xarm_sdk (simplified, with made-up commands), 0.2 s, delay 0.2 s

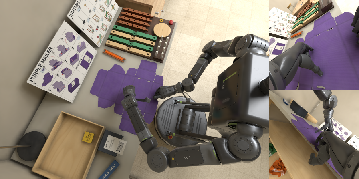R 332 15 -9, 43 26 -86, 74 44 50, 28, tips 16 17 107, 16 77 107, 6 43 74, -10 41 66, -22 39 59. L 505 43 14, 1 -1 -100, -35 94 -1, 63, tips 15 7 124, 14 -98 126, 6 -44 72, -10 -40 64, -21 -39 57. Base. Camera 400 316 999, 9 -30 -95, -95 -30 0
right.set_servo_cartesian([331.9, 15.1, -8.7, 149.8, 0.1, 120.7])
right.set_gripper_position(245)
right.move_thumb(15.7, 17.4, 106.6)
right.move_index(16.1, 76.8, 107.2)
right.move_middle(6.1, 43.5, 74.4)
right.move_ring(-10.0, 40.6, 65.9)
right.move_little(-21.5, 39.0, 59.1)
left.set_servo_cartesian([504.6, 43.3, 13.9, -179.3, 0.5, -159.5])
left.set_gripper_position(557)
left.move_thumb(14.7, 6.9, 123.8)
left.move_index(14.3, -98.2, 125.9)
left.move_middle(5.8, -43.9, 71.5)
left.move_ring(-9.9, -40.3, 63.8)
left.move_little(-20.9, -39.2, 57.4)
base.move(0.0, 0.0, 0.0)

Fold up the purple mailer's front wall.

right.set_servo_cartesian([334.4, 15.3, -9.2, 150.0, 0.0, 120.7])
right.set_gripper_position(246)
right.move_thumb(15.7, 17.4, 106.5)
right.move_index(15.8, 76.9, 107.2)
right.move_middle(6.1, 43.5, 74.5)
right.move_ring(-10.1, 41.0, 66.1)
right.move_little(-21.3, 39.0, 59.1)
left.set_servo_cartesian([502.3, 45.7, 2.0, -179.8, 0.2, -159.6])
left.set_gripper_position(393)
left.move_thumb(15.3, -14.4, 126.9)
left.move_index(15.4, -80.8, 128.8)
left.move_middle(6.6, -44.0, 66.7)
left.move_ring(-9.8, -40.1, 59.1)
left.move_little(-20.5, -39.3, 54.5)
base.move(0.0, -0.1, 0.0)
